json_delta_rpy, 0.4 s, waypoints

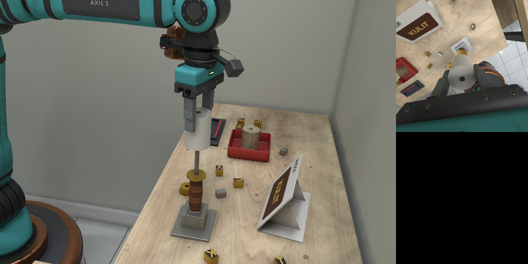R 635 -335 276, 0 0 -100, -67 -75 0, 53. Camera 510 -1026 614, 16 87 -46, 99 -16 3

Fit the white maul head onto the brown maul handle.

{"arm": {"position": {"x": -0.6, "y": -0.3, "z": -11.2}, "grip": 0.39}}
